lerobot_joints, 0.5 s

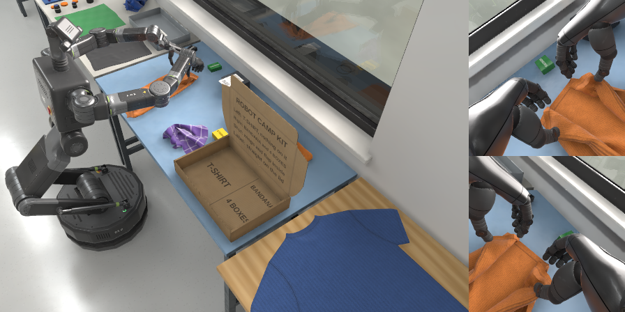R joints 92 11 -77 51 83 -55 12, 697 7 62, -8 20 -98, 87 49 3, 43, tips 15 18 124, 21 76 125, 4 76 125, -12 76 122, -28 78 109. L joints 88 31 -73 74 68 -59 33, 676 114 62, -2 -20 -98, -97 24 -2, 44, tips 15 -17 124, 21 -76 125, 4 -76 126, -13 -76 122, -28 -78 109. Torso joints 190. Base. Camera -168 -1654 1385, 39 56 -74, 82 -57 1
{"right_j1.pos": 92.1, "right_j2.pos": 11.4, "right_j3.pos": -77.3, "right_j4.pos": 51.0, "right_j5.pos": 82.7, "right_j6.pos": -54.5, "right_j7.pos": 12.0, "right_grip.pos": 45, "right_thumb_x.pos": 14.9, "right_thumb_y.pos": 17.6, "right_thumb_z.pos": 124.2, "right_index_x.pos": 21.1, "right_index_y.pos": 75.8, "right_index_z.pos": 125.4, "right_middle_x.pos": 4.1, "right_middle_y.pos": 76.0, "right_middle_z.pos": 125.2, "right_ring_x.pos": -12.3, "right_ring_y.pos": 76.1, "right_ring_z.pos": 121.5, "right_little_x.pos": -28.0, "right_little_y.pos": 78.1, "right_little_z.pos": 109.0, "left_j1.pos": 87.9, "left_j2.pos": 30.8, "left_j3.pos": -73.4, "left_j4.pos": 74.3, "left_j5.pos": 68.1, "left_j6.pos": -59.0, "left_j7.pos": 33.4, "left_grip.pos": 46, "left_thumb_x.pos": 14.6, "left_thumb_y.pos": -17.2, "left_thumb_z.pos": 124.2, "left_index_x.pos": 21.0, "left_index_y.pos": -76.2, "left_index_z.pos": 125.4, "left_middle_x.pos": 3.9, "left_middle_y.pos": -76.3, "left_middle_z.pos": 125.5, "left_ring_x.pos": -12.8, "left_ring_y.pos": -76.3, "left_ring_z.pos": 121.6, "left_little_x.pos": -27.7, "left_little_y.pos": -78.4, "left_little_z.pos": 109.5, "t1.pos": 189.9, "forward.pos": 0.0, "left.pos": 0.0, "turn_left.pos": 0.0}

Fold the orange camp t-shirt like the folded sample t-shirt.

{"right_j1.pos": 90.1, "right_j2.pos": 5.4, "right_j3.pos": -76.2, "right_j4.pos": 39.1, "right_j5.pos": 84.5, "right_j6.pos": -53.5, "right_j7.pos": 4.1, "right_grip.pos": 45, "right_thumb_x.pos": 15.1, "right_thumb_y.pos": 18.1, "right_thumb_z.pos": 124.2, "right_index_x.pos": 21.1, "right_index_y.pos": 75.1, "right_index_z.pos": 125.4, "right_middle_x.pos": 4.1, "right_middle_y.pos": 75.4, "right_middle_z.pos": 125.1, "right_ring_x.pos": -12.3, "right_ring_y.pos": 75.7, "right_ring_z.pos": 121.5, "right_little_x.pos": -27.9, "right_little_y.pos": 77.7, "right_little_z.pos": 109.0, "left_j1.pos": 86.7, "left_j2.pos": 27.8, "left_j3.pos": -75.7, "left_j4.pos": 67.9, "left_j5.pos": 69.1, "left_j6.pos": -55.9, "left_j7.pos": 30.8, "left_grip.pos": 46, "left_thumb_x.pos": 14.7, "left_thumb_y.pos": -17.0, "left_thumb_z.pos": 124.2, "left_index_x.pos": 21.0, "left_index_y.pos": -76.3, "left_index_z.pos": 125.4, "left_middle_x.pos": 3.9, "left_middle_y.pos": -76.4, "left_middle_z.pos": 125.5, "left_ring_x.pos": -12.8, "left_ring_y.pos": -76.4, "left_ring_z.pos": 121.6, "left_little_x.pos": -27.7, "left_little_y.pos": -78.6, "left_little_z.pos": 109.5, "t1.pos": 189.7, "forward.pos": 0.1, "left.pos": 0.0, "turn_left.pos": 0.0}
